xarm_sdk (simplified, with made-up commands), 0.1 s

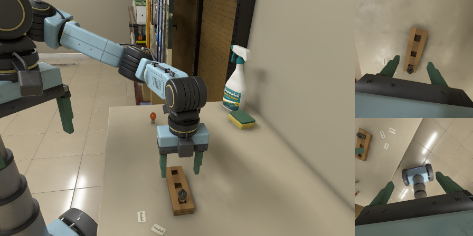R 416 -21 242, 0 0 -100, 0 -100 0, 110. L 560 220 80, -1 0 -100, 71 70 0, 72. Camera 794 -171 492, -47 73 -50, 83 56 4
right.set_servo_cartesian([416.0, -20.7, 242.4, -180.0, 0.0, 0.0])
right.set_gripper_position(850)
left.set_servo_cartesian([559.9, 220.3, 79.5, -179.8, -0.5, 134.8])
left.set_gripper_position(556)

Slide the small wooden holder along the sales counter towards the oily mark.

right.set_servo_cartesian([416.0, -20.5, 242.3, -180.0, 0.0, 0.0])
left.set_servo_cartesian([558.6, 221.9, 65.5, -179.8, -0.5, 134.8])
